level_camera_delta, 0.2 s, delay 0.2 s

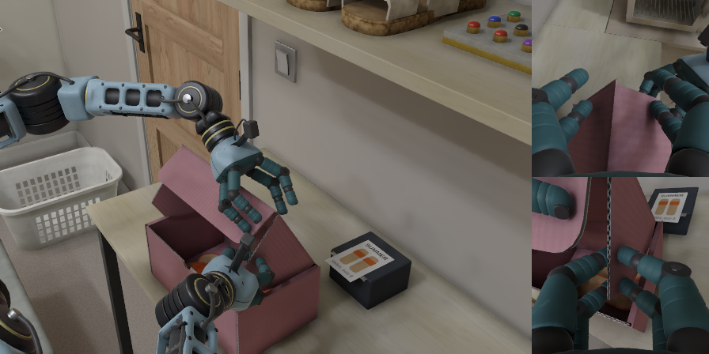R -23 649 743, 34 44 83, 83 27 -49, 0, tips 18 -9 131, 19 4 130, -19 5 130, -19 -8 131. L 3 558 783, 53 58 -62, -74 -5 -68, 60, tips 18 38 131, 19 -38 131, -19 -39 131, -19 40 131. Base. Camera 1741, 0 53 85, 100 0 0

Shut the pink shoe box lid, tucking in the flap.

R500499501501499500500t500528481i500471482m500471482r500542461 L510516505494504508500t500501500i500500500m500500500r500499500 B500500500
